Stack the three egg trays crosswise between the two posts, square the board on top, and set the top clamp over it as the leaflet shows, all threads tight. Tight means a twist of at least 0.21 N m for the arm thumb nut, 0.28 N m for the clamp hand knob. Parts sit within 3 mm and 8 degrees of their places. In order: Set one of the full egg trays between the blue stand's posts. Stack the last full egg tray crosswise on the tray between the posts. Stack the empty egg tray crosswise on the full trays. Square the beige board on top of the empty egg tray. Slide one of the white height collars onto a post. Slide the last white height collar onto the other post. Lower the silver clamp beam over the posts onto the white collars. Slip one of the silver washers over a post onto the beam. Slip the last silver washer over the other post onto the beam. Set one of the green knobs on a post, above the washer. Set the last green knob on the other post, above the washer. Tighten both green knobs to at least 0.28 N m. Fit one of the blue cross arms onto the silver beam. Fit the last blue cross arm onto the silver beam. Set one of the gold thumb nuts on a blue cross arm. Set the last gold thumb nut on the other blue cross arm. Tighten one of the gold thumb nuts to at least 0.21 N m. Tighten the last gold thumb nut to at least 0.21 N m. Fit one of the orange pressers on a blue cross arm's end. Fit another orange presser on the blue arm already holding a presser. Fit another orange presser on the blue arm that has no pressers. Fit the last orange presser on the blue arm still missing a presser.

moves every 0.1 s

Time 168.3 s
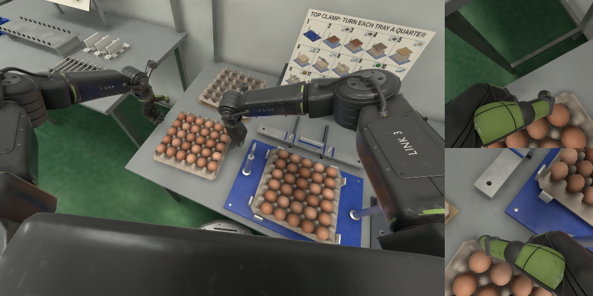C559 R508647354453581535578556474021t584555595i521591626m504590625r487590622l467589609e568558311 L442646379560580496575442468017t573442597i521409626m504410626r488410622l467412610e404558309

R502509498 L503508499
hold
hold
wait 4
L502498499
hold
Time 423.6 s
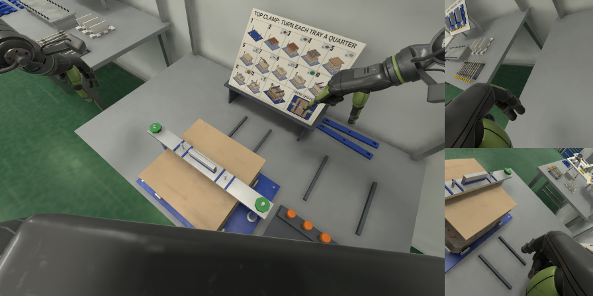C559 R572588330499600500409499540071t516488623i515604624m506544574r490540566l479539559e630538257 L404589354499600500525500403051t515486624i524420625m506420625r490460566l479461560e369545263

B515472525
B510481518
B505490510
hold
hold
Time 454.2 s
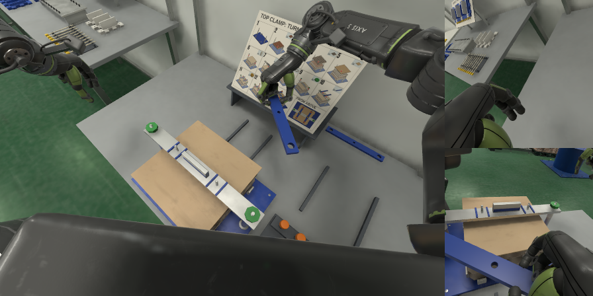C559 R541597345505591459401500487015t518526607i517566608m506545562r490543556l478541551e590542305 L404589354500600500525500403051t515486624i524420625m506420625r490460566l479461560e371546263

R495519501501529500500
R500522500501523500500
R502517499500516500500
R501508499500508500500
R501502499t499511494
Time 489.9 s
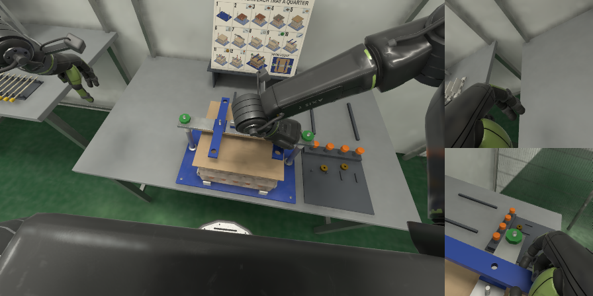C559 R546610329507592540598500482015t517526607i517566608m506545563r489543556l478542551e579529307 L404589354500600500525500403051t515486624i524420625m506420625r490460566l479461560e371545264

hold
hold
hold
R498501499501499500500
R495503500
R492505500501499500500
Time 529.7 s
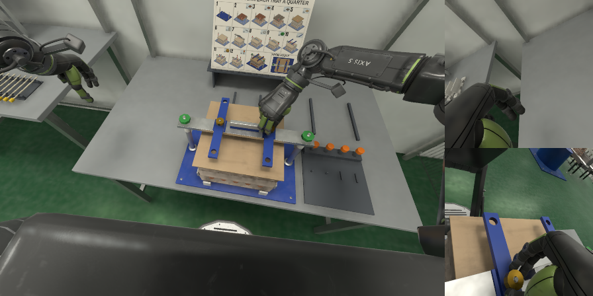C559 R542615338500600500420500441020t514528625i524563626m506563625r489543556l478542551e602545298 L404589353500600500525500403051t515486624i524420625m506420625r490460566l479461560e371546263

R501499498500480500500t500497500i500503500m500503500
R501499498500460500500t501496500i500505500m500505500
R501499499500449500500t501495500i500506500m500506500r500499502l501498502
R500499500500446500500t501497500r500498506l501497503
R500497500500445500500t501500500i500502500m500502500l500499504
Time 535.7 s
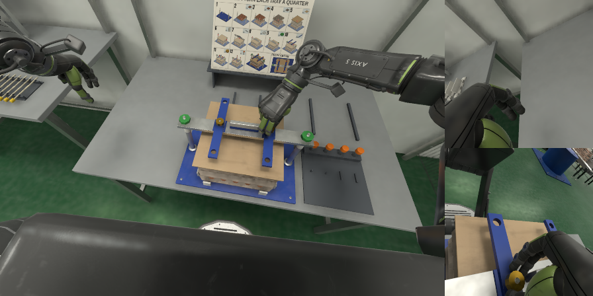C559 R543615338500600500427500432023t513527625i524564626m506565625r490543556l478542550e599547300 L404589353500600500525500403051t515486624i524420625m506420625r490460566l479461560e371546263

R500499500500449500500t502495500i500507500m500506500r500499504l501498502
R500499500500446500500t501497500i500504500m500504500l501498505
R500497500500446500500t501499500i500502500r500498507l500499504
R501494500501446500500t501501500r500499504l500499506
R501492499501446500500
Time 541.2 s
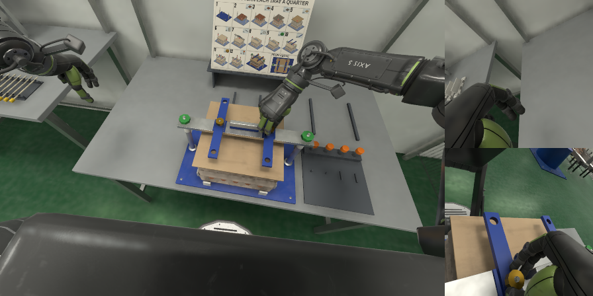C559 R543615338501600500419500442019t514530624i524563625m506564624r490543556l478541551e602547298 L404589353500600500525500403051t515486624i524420625m506420625r490460566l479461560e371546263

R500498497501496501500t499499500i500501500m500501500
R501498498500480500500t500498500i500503500m500503500
R501499498501459500500t500496500i500505500m500505500
R500500499501448500500
R499499500500446500500m500501500
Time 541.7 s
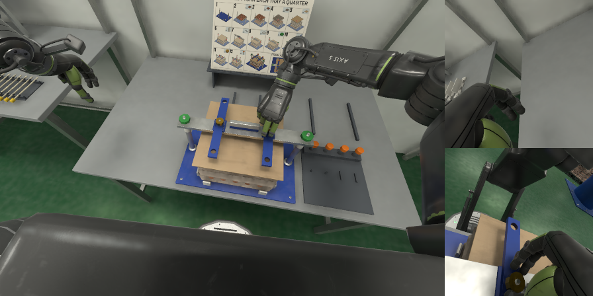C559 R543615338500600501458500409029t514524624i523568625m505568625r490543556l478541551e591548305 L404589354500600500525500403051t515486624i524420625m506420625r490460566l479461560e371546263

R500497500500446500500
R501494500501445500500t500499499r500499501l500499501e466486512
R502492500501445499500t500499500e470476508
R502492499500445499500m500501500r500499502l500499502e478478504
R501495499500445499500t501500500i500501500r500499506l501498503e485483502
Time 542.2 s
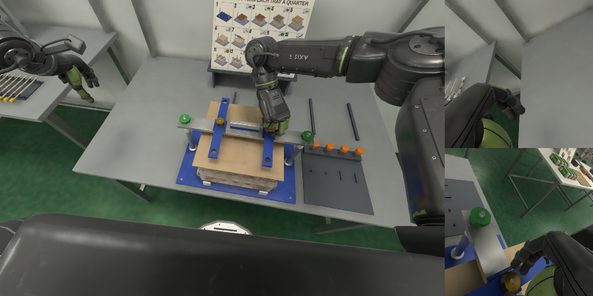C559 R543613338500600500554500416030t514523624i523569625m505568624r490541557l478540552e576540310 L404589354500600500525500403051t515486624i524420625m506420625r490460566l479461560e371546263

R501497499500446499500m501502501l501499505
R501498500500446500500r500499503l501499503
R501500500500446500500r500500502l500500502
R501500499500447500500r500500502l500500502
R501501498500447499500
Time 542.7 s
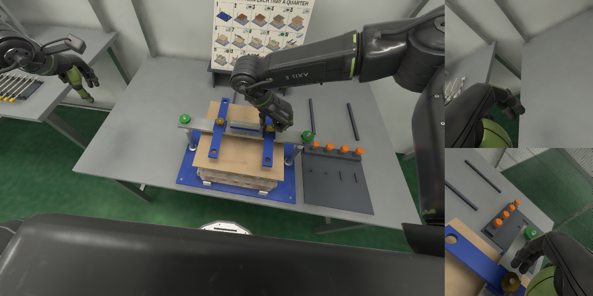C559 R543612338500600500600500503031t515524624i523569625m506570625r490540563l479539557e578532308 L404589354500600500525500403051t515486624i524420625m506420625r490460566l479461560e371545263

R501504499500447499500r500500502
R501507499500447500500r500500502l500500502
R501505499500447500500
R501502499500446500500
R501500499500447500500e543498476
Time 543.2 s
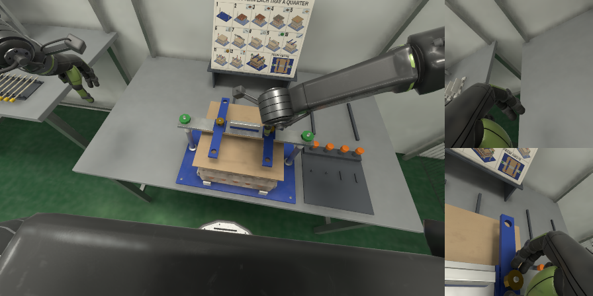C559 R543615338501600500550500586031t515524624i523569625m506570625r490540566l478539559e593527301 L404589354500600500525500403051t515486624i524420625m506420625r490460566l479461560e371545264

R501499499500447501500e549510471
R501499499500446501500
R502499500500448500500
R502498501501465500500
R501498501501486501500
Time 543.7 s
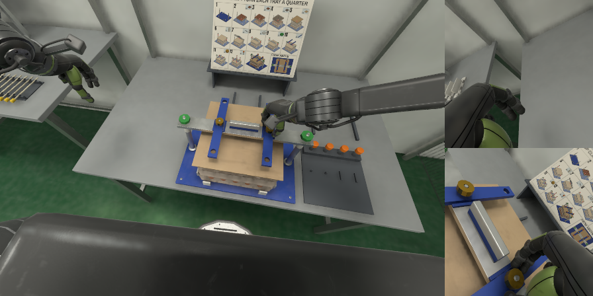C559 R542615338501600501463500593031t515524624i523569625m506570625r490540566l478539559e611527288 L404589354500600500525500403051t515486624i524420625m506420625r490460566l479461560e371546264

hold
hold
R501500500500502501500t500502500i500497500m500496500e502506500
R501500499500506501500t500504500i500496500m500495500e504513500
R501500499500521500500i500496500m500495500
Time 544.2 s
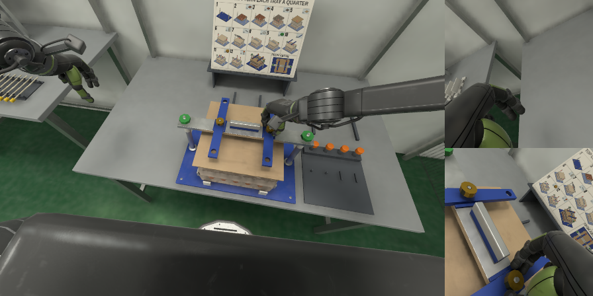C559 R542615338500600501464499593027t515525624i523567625m506567625r490540566l478539559e612530287 L404589354500600500525500403051t515486624i524420625m506420625r490460566l479461560e371546264

R501499499500538500500t500503501i500496500m500496500
R500499500500548500500t500500501i500496500m500497500
R499499500500555500500t502514496i499494498m499493497r500500499l501500499
R500499499501559500500t504530488i498487495m499485493r500500497l501500497
R500499498501560500500t505537483i498484493m499483491e453507529
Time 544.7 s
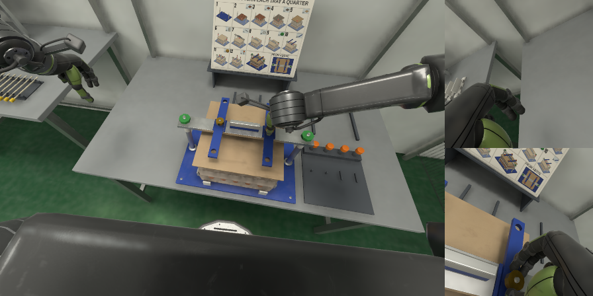C559 R543615338500600500550500587019t514529624i523563625m506563625r490540565l479539558e598537300 L404589354500600500525500403051t515486624i524420625m506420625r490460566l479461560e371545264

R501498499501560500500t505532486i498485495m500485493r500500497
R501498499500560500500t505533486i497483494m499483493r500500497l501501497e460505518
R501498499500559500500t505531487i497484495m499484493e461498514
R501498499500560500500t505528489i497485495m499485494r499500497
R501498499500559500500t504524491i498488496m501488495r499500497l500500498e480512507
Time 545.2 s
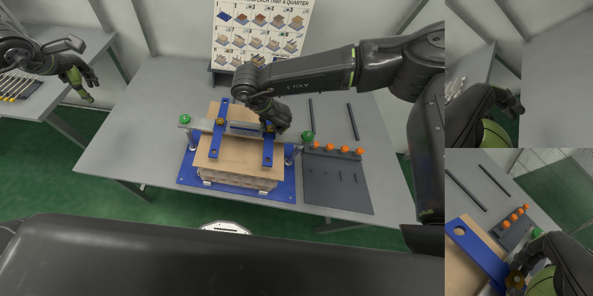C559 R543616338500600501600500492018t514530624i524563625m505562625r490540560l480540554e579539309 L404589354500600500525500403051t515486624i524420625m506420625r490460566l479461560e371545263

R501499498500558500500t504520493i498490497m501490496l500500498e485511505
R501499498500559501500t503517495i498492498m500492497r500501497e491506503
R501498499500559501500t503515496i498493498m499493497l500501499
R501498499500559501500t503514496l500501499
R501499498501558501500t503513497i499493498r500501499
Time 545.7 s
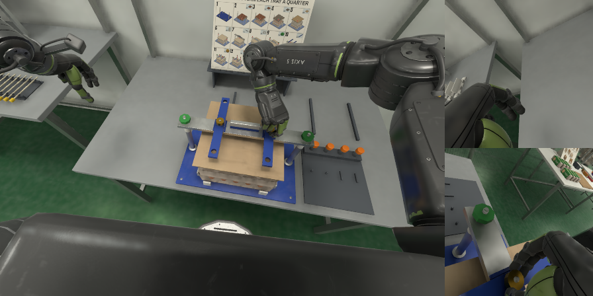C559 R543615338500600500538500407019t514529624i523564625m506562625r490541557l479541552e578545310 L404589354500600500525500403051t515486624i524420625m506420625r490460566l479461560e371545263

R501499498501546500500m500494498r500501499l500501499
R501498499500522500500r500502499
Rt506516496m500494498
Rt507517495i499493498m500492497
hold
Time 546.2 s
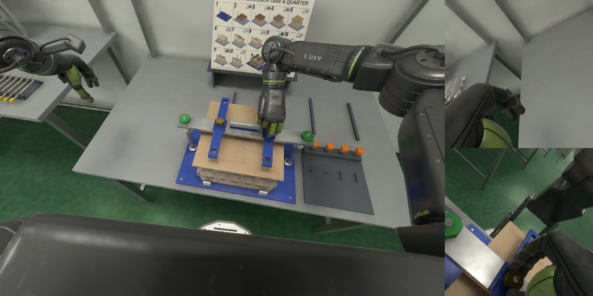C559 R542615338500600500497500400019t512529624i524563625m506562625r490543556l478542551e583546308 L404589354500600500525500403051t515486624i524420625m506420625r490460566l479461560e371546263

Rt507515496m500493497
hold
R502498498t507514496i498494498
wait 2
R501498498500499500500t504507498i500497499m500497499
Rt500501500i501500500m500500501
R501498499500498500500t500498500i500502500m500502500
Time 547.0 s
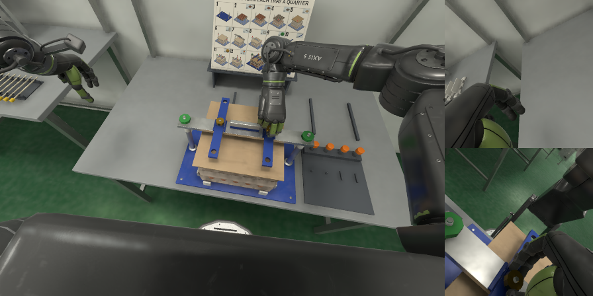C559 R542615338500600500498500400020t512528624i524563625m507563626r490543556l478542551e583546308 L404589353500600500525500403051t515486624i524420625m506420625r490460566l479461560e371545263

R502498499500494500500t500496500i500504500m500504500
R501498499500478500500t501494500i500507500m500508499r500499502l500499501
R501499499500463500500t502495500i500506500m500508499r500497503l501497503
R500499499500472500500t502498500m500505500r500499505l500498505
Rm500501500r500499503
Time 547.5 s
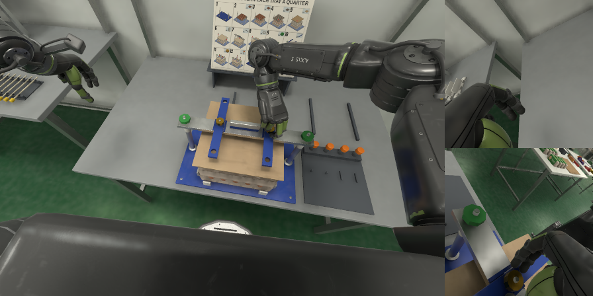C559 R543615338500600500536500407034t513522624i524570625m507571625r490541559l479539554e578545310 L404589354500600500525500403051t515486624i524420625m506420625r490460566l479461560e371545263

Rt501501500r499501505l500500502
R501500498500500500500t501501500r500499505l501500502
Rt501506500i500495500m500494500r500499505l501500504
R501500499500503500500t501504500i500498500m500499500
R502500500500505501500t502517496i499492499m499492498r500500499l500500501e500500500
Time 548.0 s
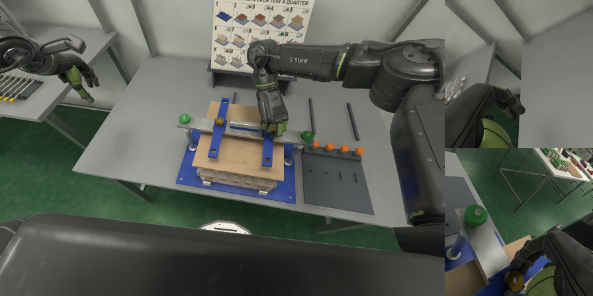C559 R543615338500600500536500407027t515526624i524568625m507568625r490540566l479539559e578545310 L404589354500600500525500403051t515486624i524420625m506420625r490460566l479461560e371545263

R502500500500505501500t500504500i500496500m500495500r500500501l500500501
R501499499500504500500t500498500m500496500r500500501
R501499498500503500500t501507498i500497499m500498499r500500501
R501499499501505501500t503525491i498490496m499490495r500500497l500500498
R501500499501521501500t505539482i497483494m499484492l501500497
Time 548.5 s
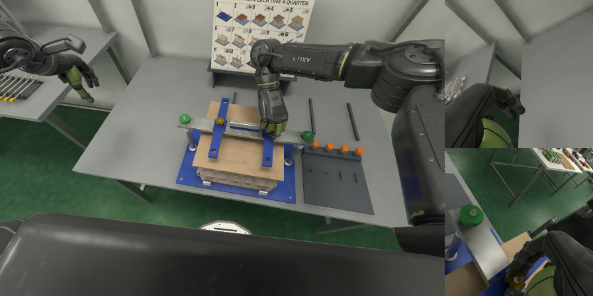C559 R543615339499600500528500404020t514529623i524564625m506565624r490540566l479539559e579545309 L404589354500600500525500403051t515486624i524420625m506420625r490460566l479461560e371545263

R502499499500539500500t506540480i497482493m499483492r500500497
R502499498499547500500i497480492m499482492r500500497l501501497
R501499497500549501500t511539481r500500497
R500499497500549501500i497481493r500500497l500500498e535498484 Le500500500
R500498498500545501500t516538480m500481491r500500497l500500498
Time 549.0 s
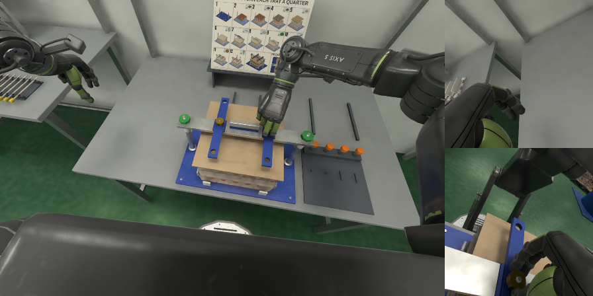C559 R543616338499600500448500414016t505532622i523561624m505564624r490540561l479540555e593547304 L404589353500600500525500403051t515486624i524420625m506420625r490460566l479461560e371546263

R499498499500529500500
R499498500500511500500t521539480i498484494r500501497l500501498
hold
Rt523537481i497485494l500501498
Rt517528489i497489496m499486494
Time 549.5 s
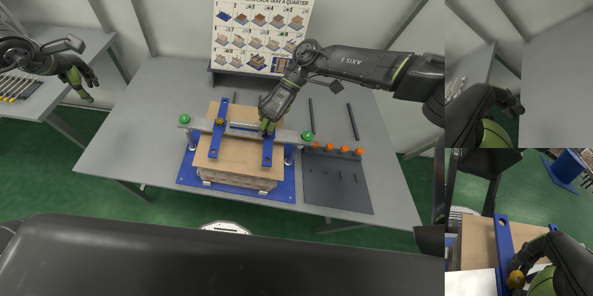C559 R543615338500600500428499430015t505532622i525560624m506564624r491541557l478541552e598546301 L404589354500600500525500403051t515486624i524420625m506420625r490460566l479461560e371546263

Rt506510498i498496499m500495499l500500501
R500498499501499500500t499499500i500501500m500501500r500500501
R500498499501498500500t499497500i500503500m500503500
R500498500500494500500t499496500i500505500m500505500
R501499500500477500500t506491500i500508500m500508500r500500503l500500502
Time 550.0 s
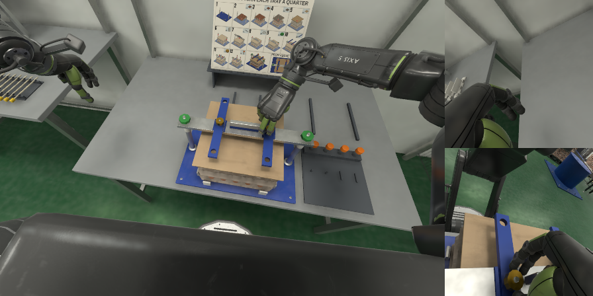C559 R542615339499600500435500424023t504528622i525565625m506568625r491541558l478541553e597546302 L404589354500600500525500403051t515486624i524420625m506420625r490460566l479461560e371546263

R502500499501459500500t508493502i499509501m500504501r500500504
R501500498501451500500t509496502i499505501m500501501r500499503l501498503
R501499498500450500500r500500502l501498503
R501499498500448499500t503501500i500499500r500500502l500499504
R502499499500451499500t502500500i500499500
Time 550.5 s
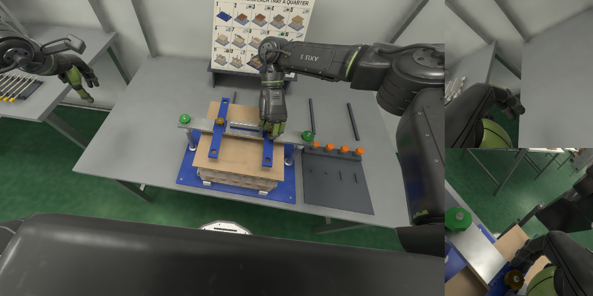C559 R542615338499600500520501402033t514523624i524571625m506571626r491540563l479539558e582546308 L404589354500600500525500403051t515486624i524420625m506420625r490460566l479461560e371545263

R502499499500469499500r499500502l500500502
R502499499500489499500r499500502
hold
Rr500500502
hold
hold
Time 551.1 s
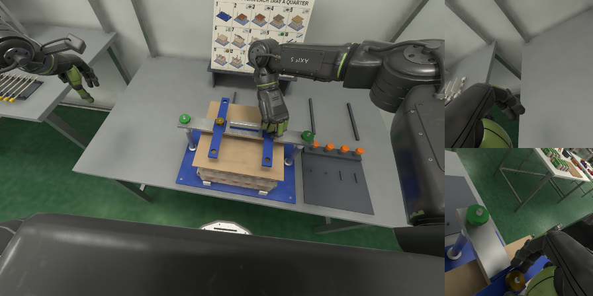C559 R543615338499600500537500407033t515523624i524571625m506571626r490540566l479539559e578545310 L404589354500600500525500403051t515486624i524420625m506420625r490460566l479461560e371545263

R500500498
R500500498
hold
hold
R500499499500497500500t500511500i500489500m500489500
R500498500500494500500t501510498i499495499m500495498r500500499
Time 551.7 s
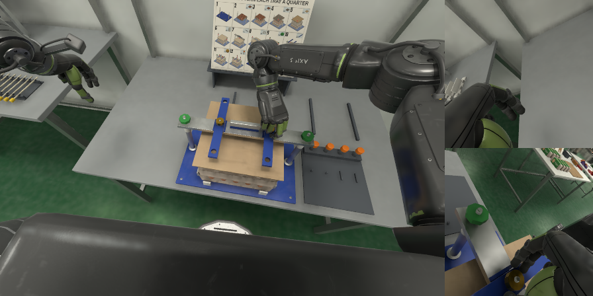C559 R542615338499600500539500408030t515524624i524569626m506569626r490540566l479539559e578545310 L404589354500600500525500403051t515486624i524420625m506420625r490460566l479461560e371545263

Rt500503500i500496500m500496500r501500500
R501499499501500500500t501507498i499494498m500496498r500500499
R502499498501502501500t502523493i498485496m500487496r500500498l500501498
R502499499500506501500t505538483i497478492m499480491r500500497l501500497
R501499499500522500500t506541479i497478491m499480490r500500497l501501497e505501498
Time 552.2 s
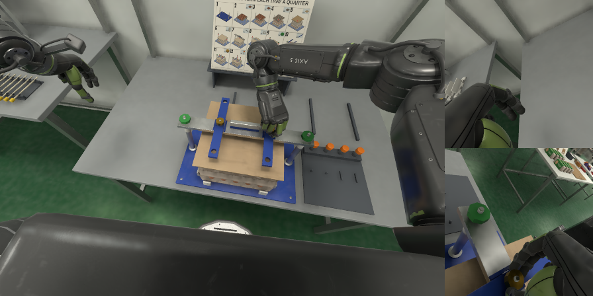C559 R542615339499600500538501408018t513530624i524563625m506563625r490540564l479539558e578545310 L404589354500600500525500403051t515486624i524420625m506420625r490460566l479461560e371545263

R501499499500539500500t507541479i496478491r500500497l501501498
R501498499500547500500m499480490r500500497l501500498
R501498498500549501500t514539480m498478490r500500497l500500498
R499498498500549501500t519536483i497483493m498478490r500500497l500500498
R497498499500547501500t523533486i498487495m499481492l500500498
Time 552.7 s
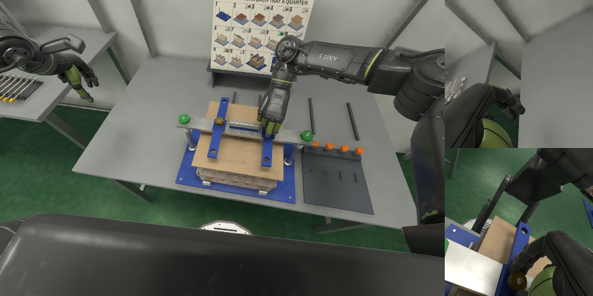C559 R543615338500600500459500409014t499533621i523558624m507565625r490540560l479540554e590547305 L404588354500600500525500403051t515486624i524420625m506420625r490460566l479461560e370546263

R497498501501530501500t526530488i499490496m498482492r500501497l500501498
R496498501501511501500t524527490i499494498m497483493l500501498
Rt525525491i499495498m497483493
R495498500501501501500t522523492i498496498m499482492r499501499l500501499
R496498500t520521493m499483493l500501499
